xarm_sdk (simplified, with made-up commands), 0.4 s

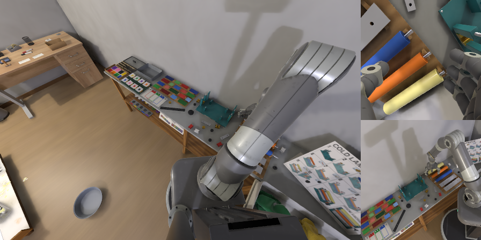R 434 -377 146, 4 -2 -100, 100 7 4, 102, tips 0 -69 176, 30 56 178, 0 57 178, -30 56 178. Base. Camera 9 150 897, 54 -4 -84, -8 -100 0
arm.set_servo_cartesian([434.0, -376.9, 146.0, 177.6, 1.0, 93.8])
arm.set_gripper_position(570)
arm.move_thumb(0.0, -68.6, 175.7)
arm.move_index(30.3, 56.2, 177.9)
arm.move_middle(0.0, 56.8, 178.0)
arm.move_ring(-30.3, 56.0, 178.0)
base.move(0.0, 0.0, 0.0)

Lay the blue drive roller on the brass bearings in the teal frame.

arm.set_servo_cartesian([348.5, -411.1, 136.4, 175.6, 1.1, 63.4])
arm.set_gripper_position(385)
arm.move_thumb(0.0, -52.7, 175.9)
arm.move_index(30.3, 37.8, 177.9)
arm.move_middle(0.0, 37.8, 178.0)
arm.move_ring(-30.3, 37.6, 178.0)
base.move(0.1, 0.0, 0.0)
